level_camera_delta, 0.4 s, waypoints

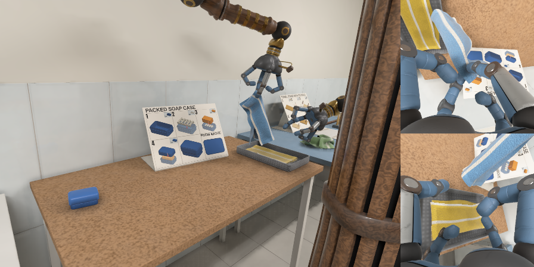R 464 295 1176, -88 47 -10, -12 -1 99, 99, tips 0 -59 178, 34 0 132, 0 59 179, -34 0 132. L 273 123 1152, -26 97 3, -8 1 -100, 5, tips 0 12 179, 34 0 132, 0 -13 180, -34 0 132. Base. Camera 1292, 1 27 96, 100 -4 0

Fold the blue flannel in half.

R500500500t500500500i500500500m500500500r500500500 L500499501500465500495t500495497i500500500m501507496r500500500 B500500500
